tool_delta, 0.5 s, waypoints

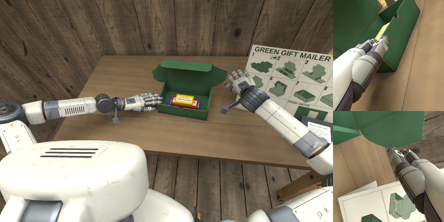R 283 612 536, 42 85 32, -28 -22 94, 30, tips 56 104 74, 27 143 96, 4 154 102, -18 145 97, -40 123 85. L -172 710 531, 32 94 13, -88 34 -32, 30, tips 55 -104 74, 27 -144 96, 4 -154 100, -18 -149 93, -40 -123 85. Base. Camera 1533, -8 80 60, 100 10 0

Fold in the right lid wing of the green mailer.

R524525498498518501499t500500500i499499501m500499500r500500500l500501500 L501503504496501501497t500500500i500501500m500504505r501510511 B500500500
